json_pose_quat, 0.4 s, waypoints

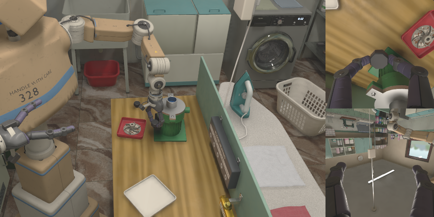R 363 -211 619, 23 97 -7, -97 24 4, 126, tips 0 -74 146, 0 74 147. L 381 356 173, 1 0 -100, -93 37 -1, 29, tips 0 22 145, 0 -23 146. Base. Camera 926 -703 1226, -34 70 -63, 88 47 5
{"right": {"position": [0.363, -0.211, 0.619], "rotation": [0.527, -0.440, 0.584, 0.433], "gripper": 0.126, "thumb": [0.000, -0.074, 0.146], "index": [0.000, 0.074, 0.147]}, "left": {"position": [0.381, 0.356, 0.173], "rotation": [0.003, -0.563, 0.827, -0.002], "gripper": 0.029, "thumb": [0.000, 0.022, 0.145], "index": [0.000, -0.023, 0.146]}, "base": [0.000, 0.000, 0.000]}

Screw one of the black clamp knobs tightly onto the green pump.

{"right": {"position": [0.363, -0.212, 0.619], "rotation": [0.527, -0.441, 0.584, 0.432]}, "left": {"position": [0.411, 0.399, 0.219], "rotation": [-0.001, -0.805, 0.594, 0.002], "gripper": 0.014, "thumb": [0.000, 0.004, 0.138], "index": [0.000, 0.005, 0.134]}}
